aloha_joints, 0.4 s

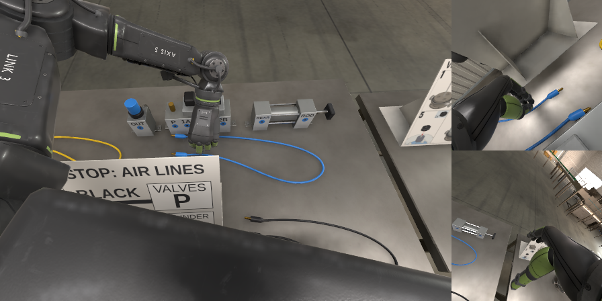R joints 152 69 -99 106 -77 101 -142, 365 -332 485, 0 0 -100, 100 0 0, 96, tips 15 -12 123, 21 106 124, 4 106 125, -13 107 122, -28 104 102. L joints 97 28 -121 97 -54 81 61, 347 147 61, 1 9 -100, 100 7 1, 0, tips 15 -42 124, 23 -50 125, 6 -50 125, -10 -40 61, -21 -39 56. Torso joints 464. Base. Head 12 62. Camera 86 11 564, 46 10 -88, 21 -98 0
[1.687, 0.489, -2.116, 1.690, -0.948, 1.414, 1.073, 0.00, 0.015, -0.042, 0.124, 0.023, -0.050, 0.125, 0.006, -0.050, 0.125, -0.010, -0.040, 0.061, -0.021, -0.039, 0.056, 2.654, 1.198, -1.726, 1.857, -1.346, 1.767, -2.471, 1.00, 0.015, -0.012, 0.123, 0.021, 0.106, 0.124, 0.004, 0.106, 0.125, -0.013, 0.107, 0.122, -0.028, 0.104, 0.102, 0.464, 0.000, 0.000, 0.000, 0.209, 1.082]

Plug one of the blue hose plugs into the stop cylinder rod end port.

[1.691, 0.511, -2.121, 1.699, -0.954, 1.417, 1.065, 0.00, 0.016, -0.037, 0.123, 0.025, -0.056, 0.126, 0.006, -0.057, 0.125, -0.010, -0.041, 0.061, -0.021, -0.040, 0.055, 2.655, 1.197, -1.725, 1.857, -1.345, 1.768, -2.470, 1.00, 0.015, -0.012, 0.123, 0.021, 0.106, 0.124, 0.004, 0.106, 0.125, -0.013, 0.107, 0.122, -0.028, 0.104, 0.102, 0.464, 0.000, 0.000, 0.000, 0.208, 1.082]
